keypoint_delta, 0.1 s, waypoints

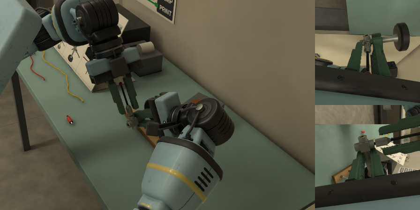R -1 520 675, -65 47 60, -34 -88 32, 12. L -29 485 673, 36 87 -32, 87 -18 47, 21. Base. Camera 779, 4 58 82, 100 -8 0

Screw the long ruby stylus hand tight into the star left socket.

R500500500495488503503509496 L499500501496505508508493490 B499500500
